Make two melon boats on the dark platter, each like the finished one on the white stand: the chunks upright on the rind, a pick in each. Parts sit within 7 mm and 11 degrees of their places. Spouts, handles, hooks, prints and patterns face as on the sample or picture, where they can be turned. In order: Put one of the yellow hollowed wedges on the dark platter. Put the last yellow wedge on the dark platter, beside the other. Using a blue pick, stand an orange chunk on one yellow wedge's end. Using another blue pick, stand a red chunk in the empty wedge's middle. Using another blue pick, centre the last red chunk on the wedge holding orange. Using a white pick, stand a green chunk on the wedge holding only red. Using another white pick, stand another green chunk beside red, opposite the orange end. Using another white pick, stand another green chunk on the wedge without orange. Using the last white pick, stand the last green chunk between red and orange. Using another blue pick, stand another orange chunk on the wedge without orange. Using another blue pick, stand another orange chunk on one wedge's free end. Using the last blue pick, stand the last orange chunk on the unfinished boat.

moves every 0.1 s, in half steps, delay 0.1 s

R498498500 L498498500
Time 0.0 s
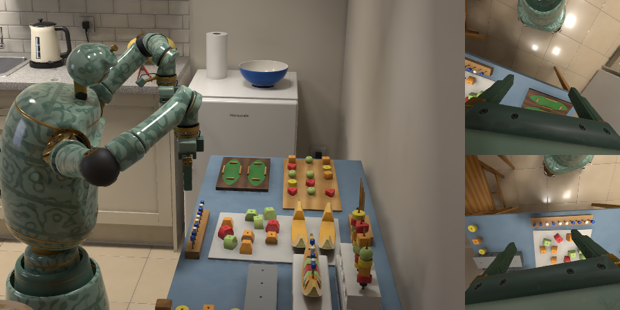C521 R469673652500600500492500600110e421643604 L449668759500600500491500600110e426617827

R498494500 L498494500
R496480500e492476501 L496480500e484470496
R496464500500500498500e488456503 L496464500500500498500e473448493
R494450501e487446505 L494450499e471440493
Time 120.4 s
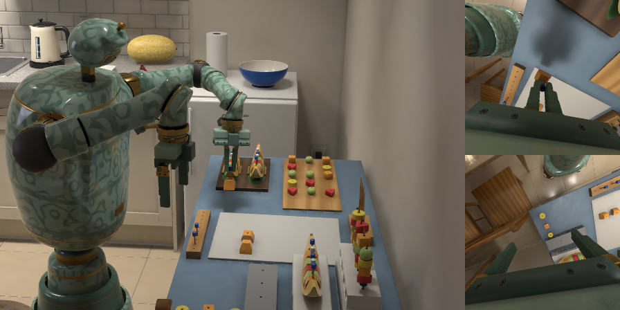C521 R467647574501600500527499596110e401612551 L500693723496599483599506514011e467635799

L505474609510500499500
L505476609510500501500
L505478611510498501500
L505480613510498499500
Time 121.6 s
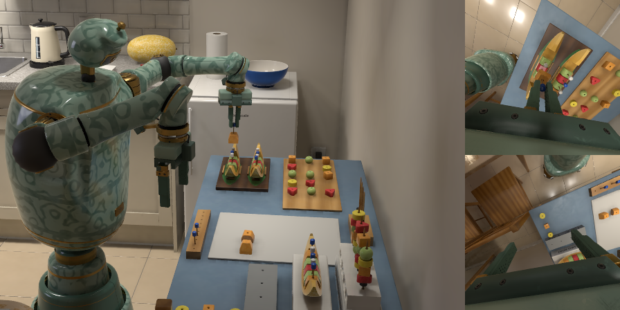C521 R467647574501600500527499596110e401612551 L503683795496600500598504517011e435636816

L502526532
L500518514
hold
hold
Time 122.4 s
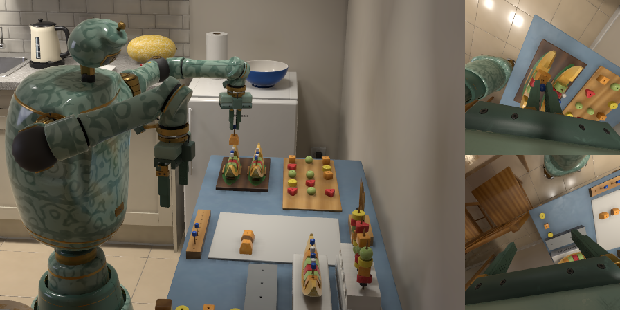C521 R467647574501600500526499596110e401612551 L503690802495600502599504517011e435637816

L498538500
L500542500
L500540500
L500540500
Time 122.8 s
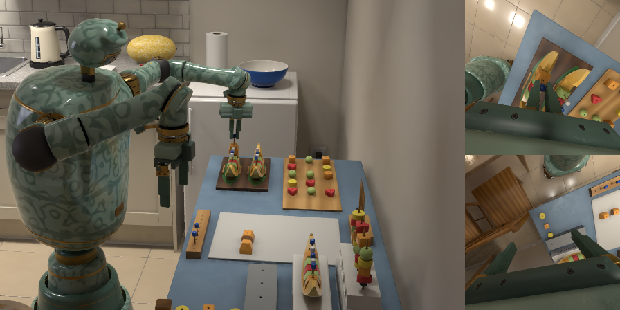C521 R467647574501600500526499596110e401612551 L503700802494600502598505517011e436637815

L498538500
L498526500
L500514500500500500507
L500506500
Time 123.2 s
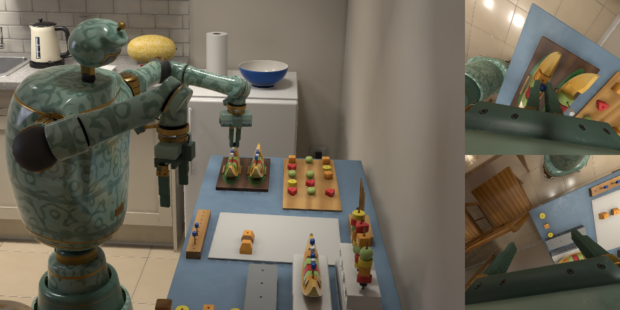C521 R467647574501600500526499596110e401612551 L503706802495600502598505517012e436638815

hold
hold
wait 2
L500484500
L498468498
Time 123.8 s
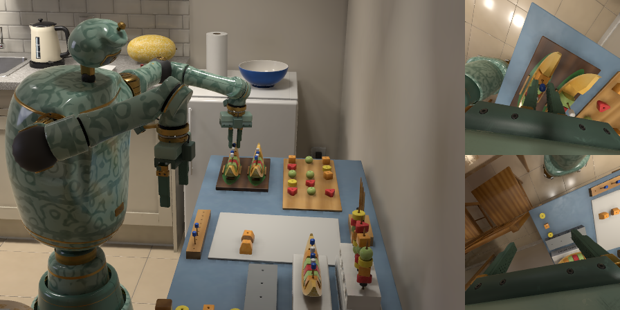C521 R467647574501600500527499596110e401612551 L503706802494600502598505517018e436638815

L496456485
L492454469500500500508
L487460442
L482470417
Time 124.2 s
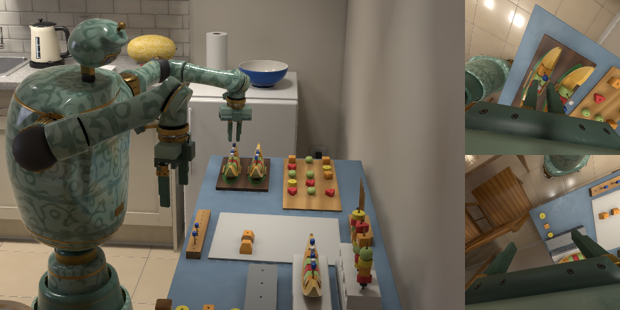C521 R467647574501600500527499596110e401612551 L502697797495600502599505517026e436637815

L479482401
L480490397
L478492395
L478494395498500500500
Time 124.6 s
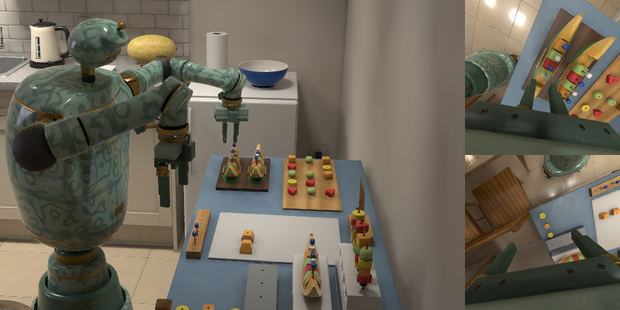C521 R467647574501600500527499596110e401612551 L499693775495600503599504517026e442636814

L478498395498502500500
L478500395498502500500e559490475
L478502395e566486466
L478502395e571486458
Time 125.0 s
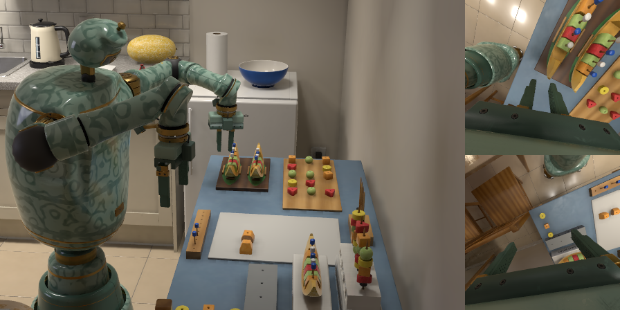C521 R467647574501600500527500596110e401611551 L494692752496600502599503516026e455634808

L478502397498502500500e572488452
L480502397
L480504395
L480506395498502500500
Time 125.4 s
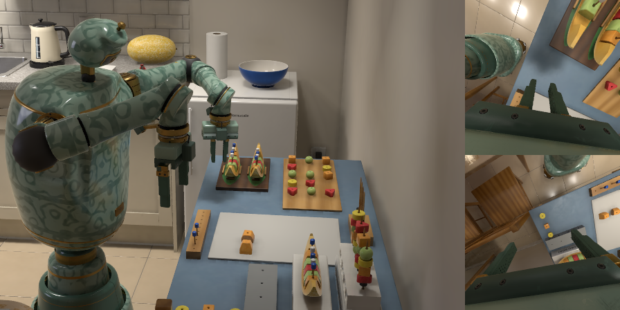C521 R467647574501600500526500596110e401612551 L490693729497600502599503515026e472632794

L478506395
L478506395498500498500
L480508397
L480508395498502500500
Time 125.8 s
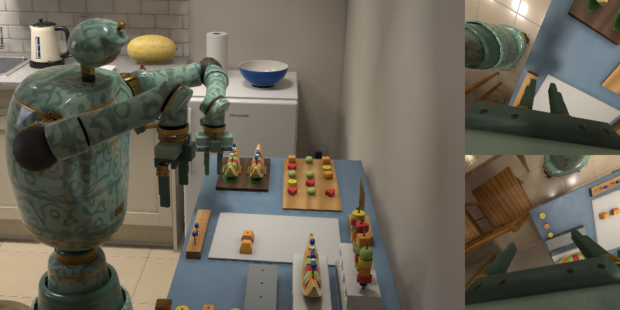C521 R467647574501600500526500596110e401612551 L486695706499600502599501514026e486630774

L480510395498502500500
L480510395
L480512395498502498500
L482514395
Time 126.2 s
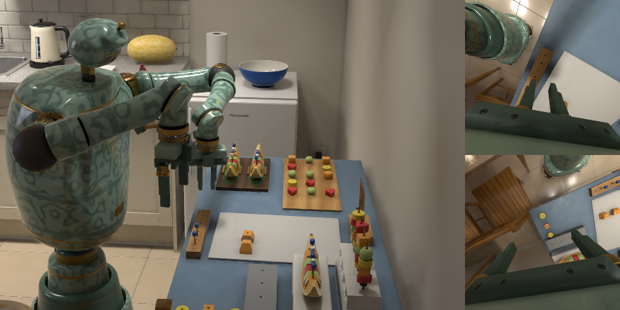C521 R467647574501600500527500596110e401612551 L482697683499600502599501513026e493630749

L482520395
L482524397496500500500
L483528407
L485532420
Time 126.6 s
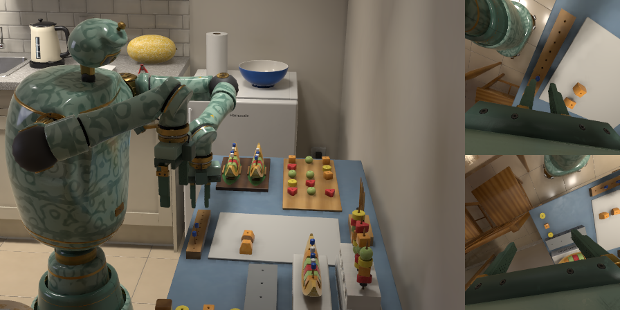C521 R467647574501600500527500596110e401612551 L477701660500600501599500513026e493633727

L490534446
L495530471
L499516488
hold
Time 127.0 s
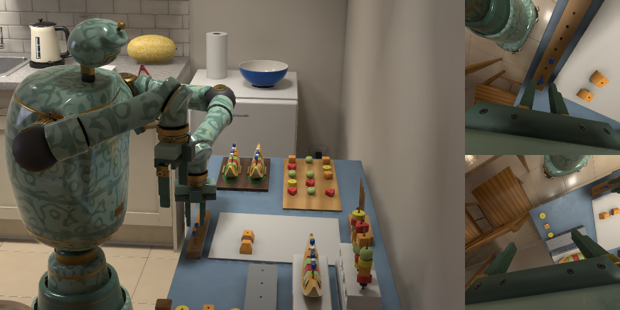C521 R467647574501600500526499596110e401612551 L476708650500600501599500513026e491637719

L500500500
hold
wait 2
L500506502
L498516504500502498500
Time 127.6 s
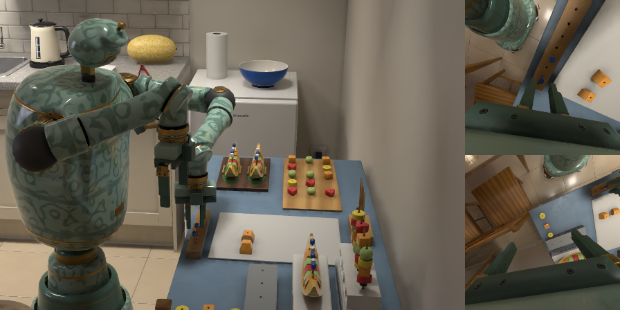C521 R467647574501600500527499596110e401612551 L476708650500600500599500512026e491638719

L498522504
L500522502
L500520500
L500514500
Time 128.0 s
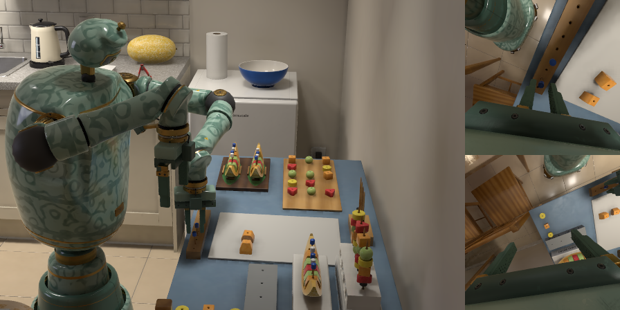C521 R467647574501600500527499596110e401612551 L476713651501600500599499512026e491642719

L500506500
hold
L498500500
L498500500498500500483
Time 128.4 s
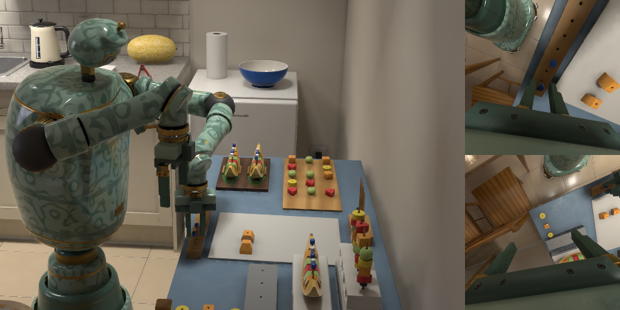C521 R467647574501600500527499596110e401612551 L476715650501600500599499512026e491642719

hold
hold
hold
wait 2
L500486502
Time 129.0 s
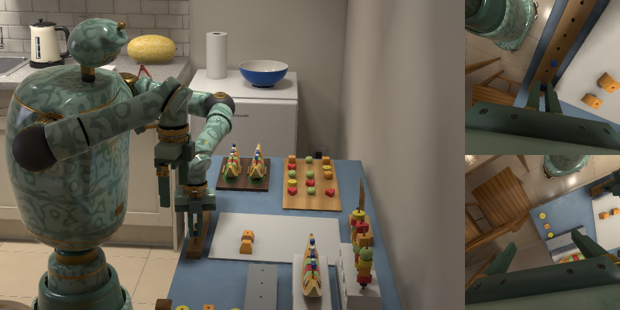C521 R467647574501600500526499596110e401612551 L476715650501600500599499512011e491643719

L500470502
L502454502
L508446503
L526444505496500502500
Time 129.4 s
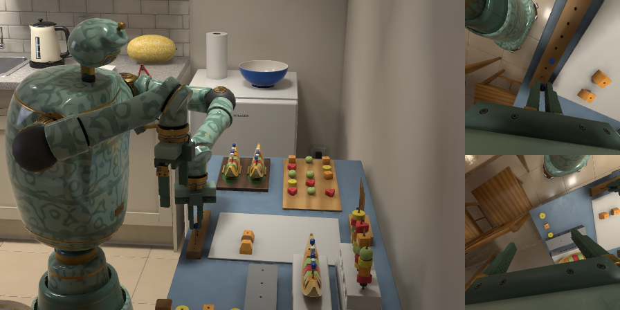C521 R467647574501600500526499596110e401612551 L476708651501600499599499512011e492638720

L548448506492498503500
L572464506488498503500
L588480506484498502500
L594494505484498502500
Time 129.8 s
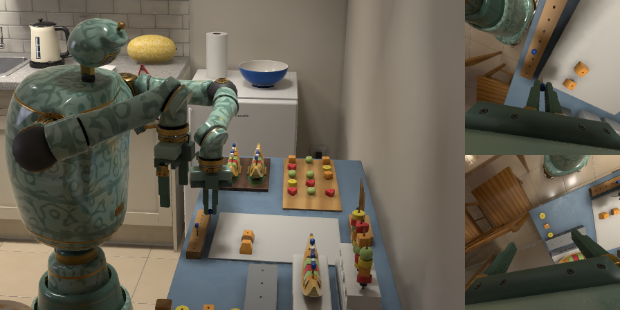C521 R467647574501600500526499596110e401612551 L489698652499600492599502513011e493634727

L594504505484500502500
L584516502484500500500
L569524498486498500500
L541526493490498501500
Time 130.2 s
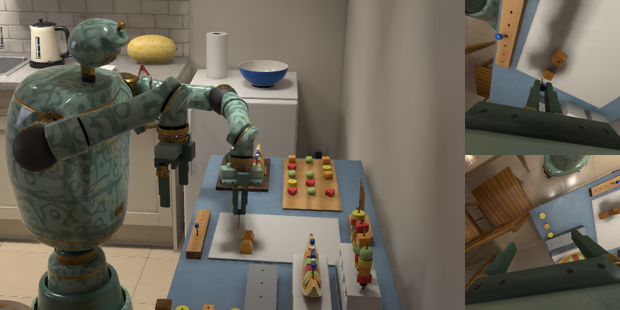C521 R467647574501600500527499596110e401612551 L508700653497598481599506513011e494641734

L519524492492498499500
L505516495
hold
hold
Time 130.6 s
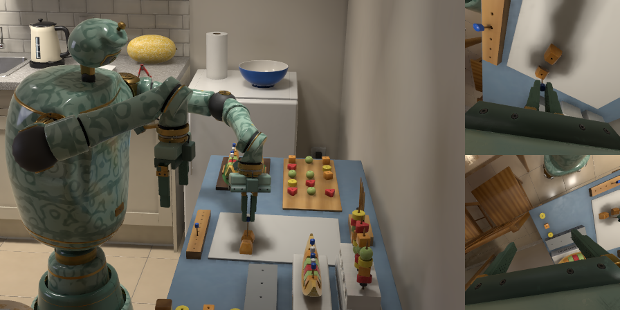C521 R467647574501600500527499596110e401612551 L512705652497597476599506513011e493646734

hold
hold
L498506500504500500500
L496512500506500499500
L496518498
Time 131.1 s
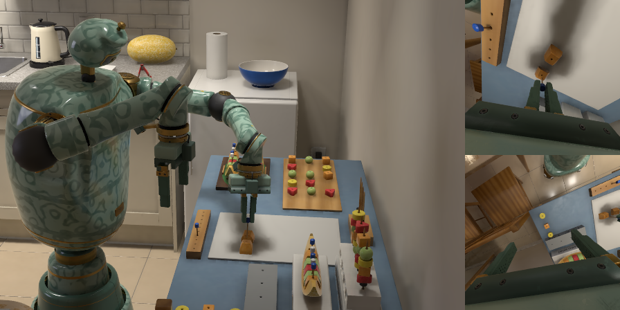C521 R467647574501600500526499596110e401612551 L512706652497598478599506514011e493646733

L498522496
L499522494
L499520494
L499520494
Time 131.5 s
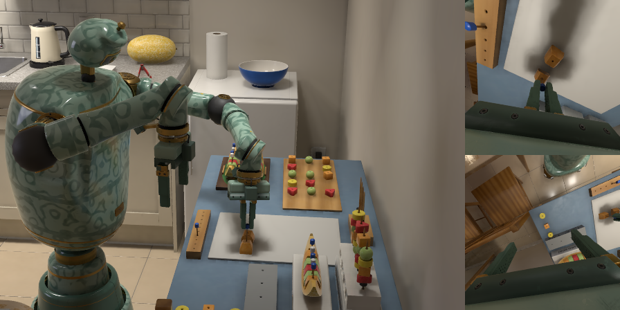C521 R467647574501600500526499596110e401612551 L511710651498598479599505514011e493649731

L499520494
hold
hold
hold
L500488502
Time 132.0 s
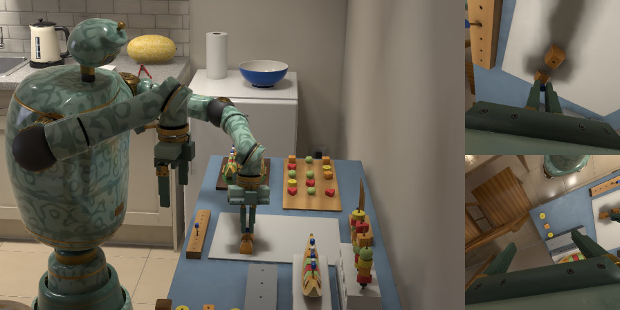C521 R467647574501600500526499596110e401612551 L511712650498598479599505514011e492650731

L499472506
L501450528
L504438555502500500500
L507442579
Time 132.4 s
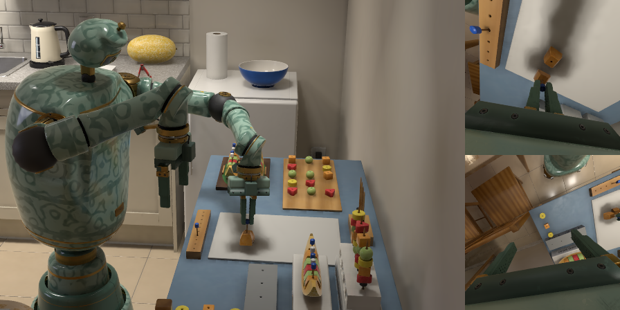C521 R467647574501600500527499596110e401612551 L512703656498598479599505514011e494644737

L507452593502500500500
L510460604504498500500
L509466608506500501500
L509472608506500501500
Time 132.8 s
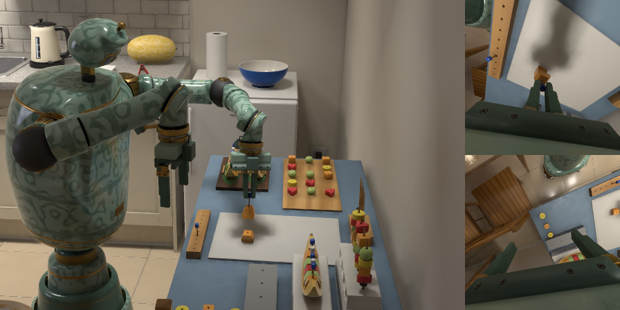C521 R467647574501600500527499596110e401612551 L514694677498598481599504514011e492639757

L509474610506500501500
L509478610508500501500
L509480610508500501500
L509482612508500501500
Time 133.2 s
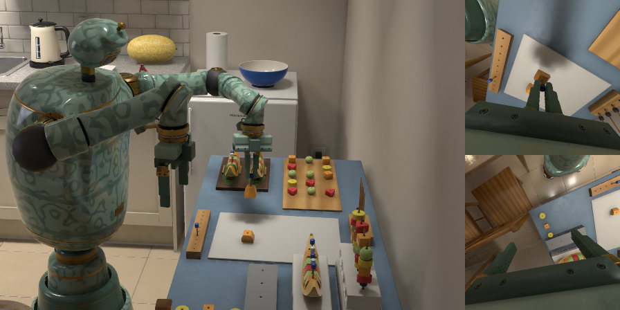C521 R467647574501600500527499596110e401612551 L516690698498599485599504515011e488636770

L511482612508500501500
L511482610508500499500
L509484610508498499500
L509486612508498501500
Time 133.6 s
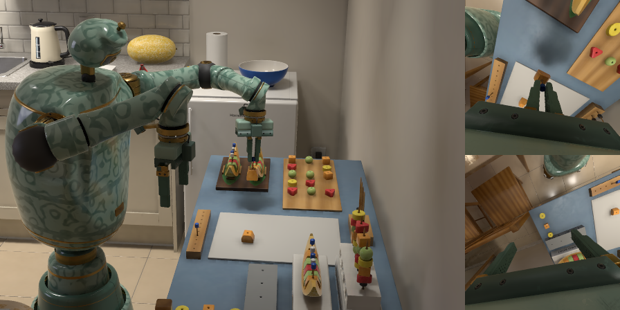C521 R467647574501600500526499596110e401612551 L518686725498600491599503516011e477634789

L511486610506500501500
L511488610506500499500
L511490612508500499500
L511490612508500499500
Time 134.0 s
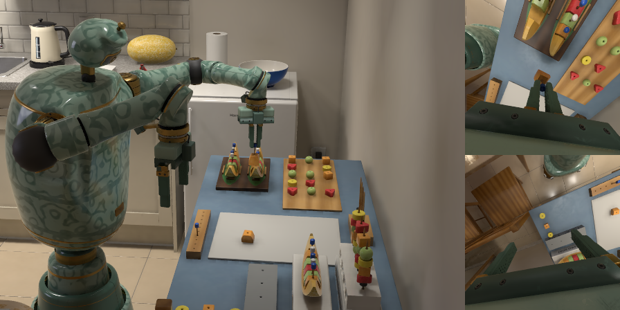C521 R467647574501600500526499596110e401612551 L521683750498600496599502516011e466634799

L511490610508498499500
L511492610508498499500
L511496608
L511500610506500501500
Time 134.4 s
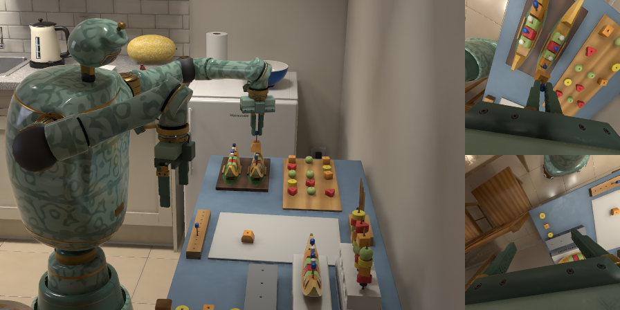C521 R467647574501600500526499596110e401612551 L523682774499600500599501517011e459634805

L511502610506500499500
L508510600
L508518586504500498500
L507524559
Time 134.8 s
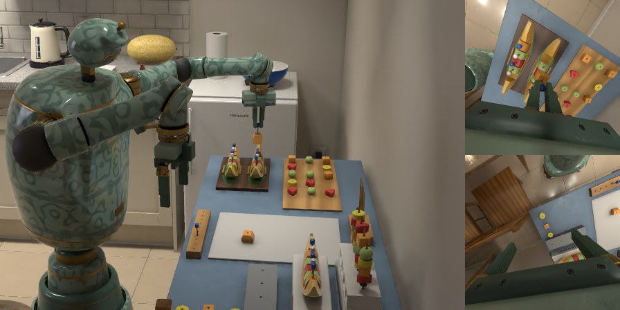C521 R467647574501600500526499596110e401612551 L524684794499600502599501517011e455635808

L504526531
L501516510
L500504502
hold
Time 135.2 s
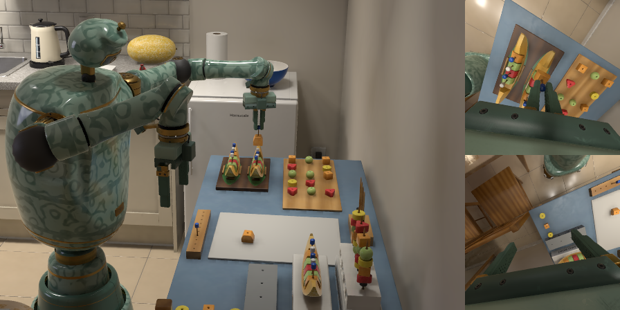C521 R467647574501600500527499596110e401612551 L525688800499600504599501517011e454636808

hold
L500510500502498500500
L500524500
L500534498
L498538498
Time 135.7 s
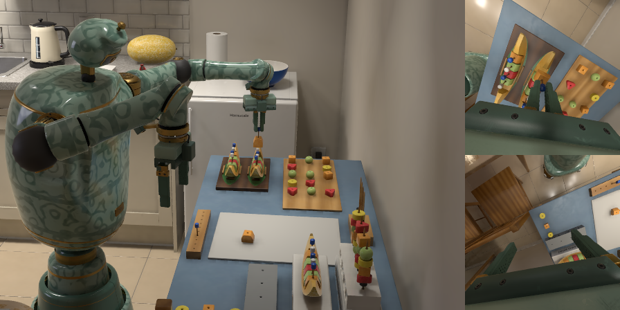C521 R467647574501600500526499596110e401612551 L525691800499600505598501517011e454637808

L498540500
L500540500
L500540500
L498536500
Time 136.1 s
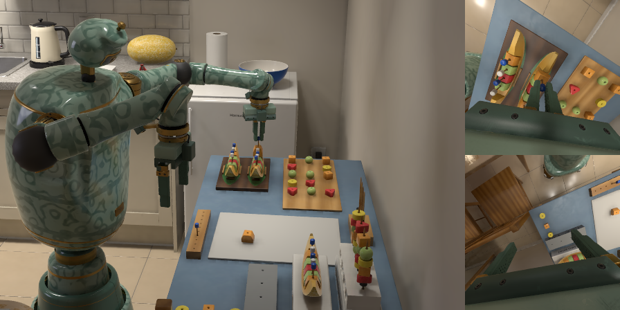C521 R467647574501600500526499596110e401612551 L525701800499600505598501517011e455639808

L498526500
L500514500500500500507
L500504500
hold
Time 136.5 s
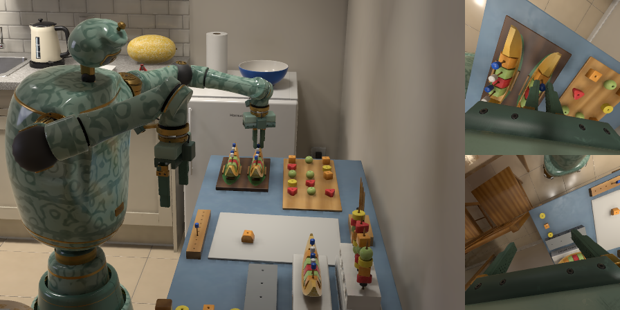C521 R467647574501600500526499596110e401612551 L525706800498600505598501517018e455640807

hold
L498484502
L498468498
L494456485
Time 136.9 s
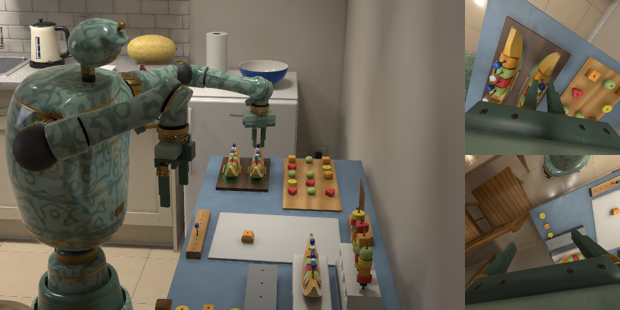C521 R467647574501600500526499596110e401612551 L525703800499600505598501517018e454639808

L488452468500500500508
L477460441
L468470416498502500500
L463480403496502502500e500490502
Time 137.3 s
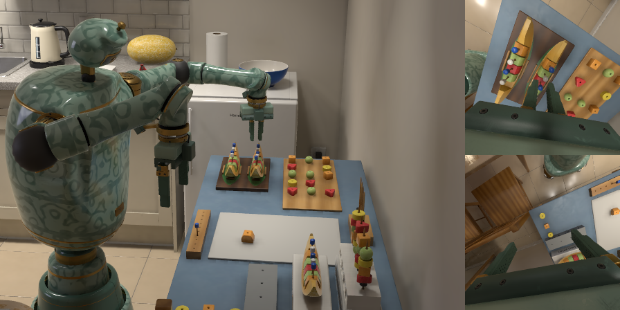C521 R467647574501600500527499596110e401612551 L521694787500600504599500517018e453637809

L461488401496500502500e506490497
L460492397496500502500
L460496399494502501500
L462500397
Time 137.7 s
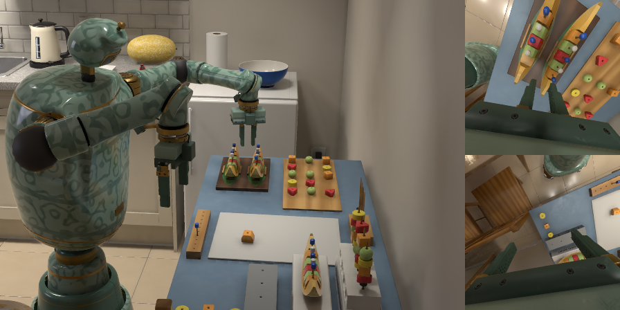C521 R467647574501600500527499596110e401611551 L514692768499600502599500516026e454636808

L462500397494500501500
L460502395492500501500
L460502397492502499500
L460504397494502499500
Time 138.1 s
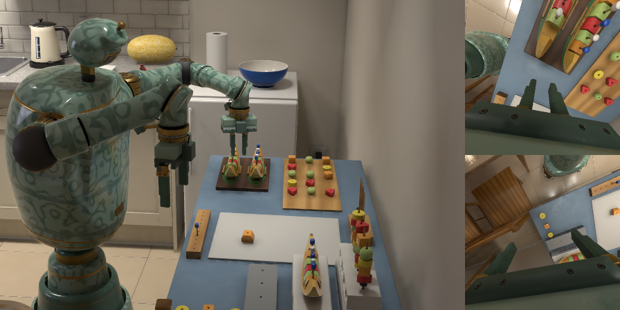C521 R467647574501600500526500596110e401612551 L505692742501600498599500516026e462637803

L462504397494502501500e551496458
L462504397494502501500
L462504399494502499500
L462506399492500499500
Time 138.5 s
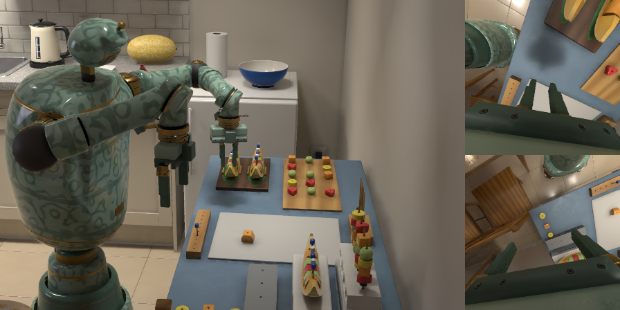C521 R467647574501600500527500596110e401611551 L497694720501600494599500514026e474636792

L462508397492500501500
L462508397494502499500
L464510399494502499500
L464512399494502499500
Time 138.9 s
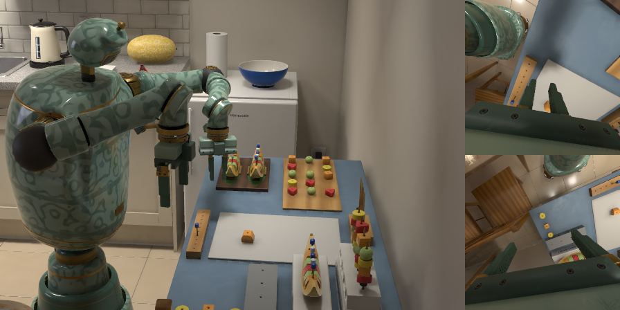C521 R467647574501600500526500596110e401611551 L489696697501599490599500514026e486637775

L463514401494502499500
L462516399494500499500
L465520401
L468528412496500500500
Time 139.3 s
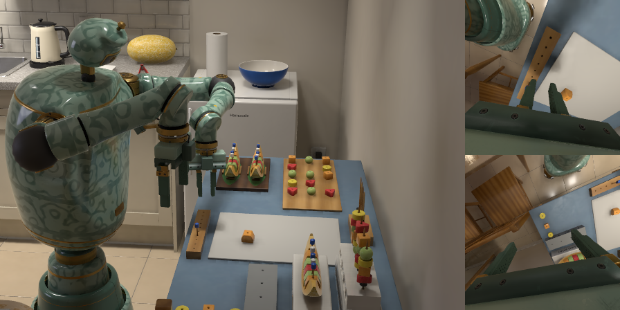C521 R467647574501600500527500596110e401611551 L481700675502599487599500513026e493640753

L473534422
L482534448496502500500
L491530473
L497516492498500500500
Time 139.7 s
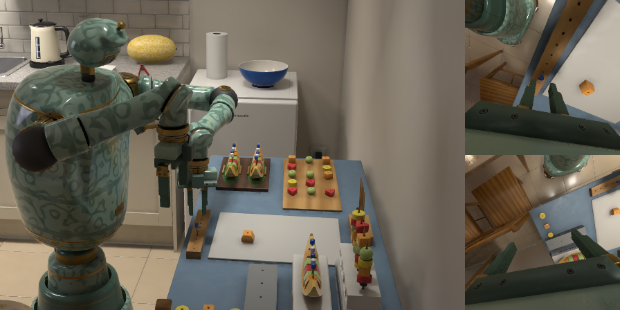C521 R467647574501600500526499596110e401611551 L476707662502599485599500512026e493645741

L500504500
hold
hold
L502508502
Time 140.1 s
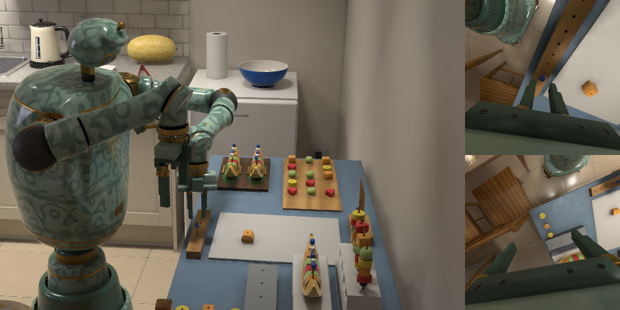C521 R467647574501600500527499596110e401612551 L477707662502599485599500513026e493646741

L502518504
L500526504498500500500
L500528502
L500522500
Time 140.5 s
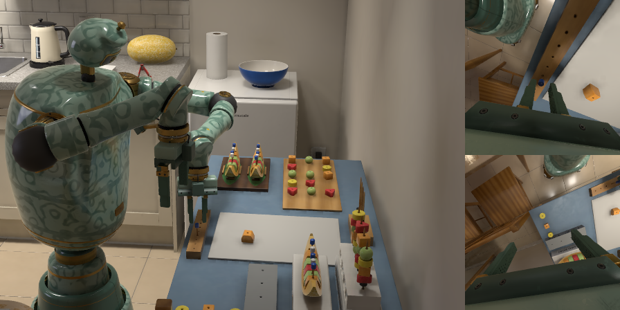C521 R467647574501600500527499596110e401612551 L477713663502599484599500513026e493650742

L500514500
L498506500
L498502500
L500500500500500500483
